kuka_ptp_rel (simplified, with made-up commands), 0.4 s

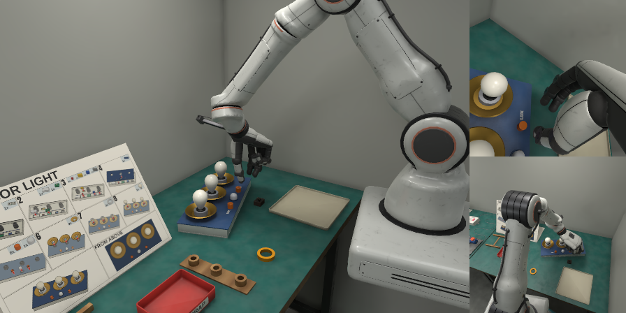R joints 9 31 109 -66 62 111, 563 -214 97, 1 0 -100, -20 -98 0, 41, tips 21 36 176, 33 99 177, 8 98 177, -14 57 92, -30 56 83. Torso joints 576. Base. Camera 151 775 594, 39 -84 -37, -91 -41 -1

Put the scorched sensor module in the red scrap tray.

PTP_REL {A1 -0.43, A2 -3.63, A3 11.34, A4 -4.84, A5 -7.50, A6 8.71}
GRIP(46.6)
SET_thumb({thumb_x 0.0, thumb_y -2.9, thumb_z 1.3})
SET_index({index_x 0.2, index_y 0.9, index_z 0.9})
SET_middle({middle_x 0.0, middle_y 2.7, middle_z 1.3})
SET_ring({ring_x -0.1, ring_y -0.3, ring_z 1.6})
SET_little({little_x -0.2, little_y 0.1, little_z 0.9})
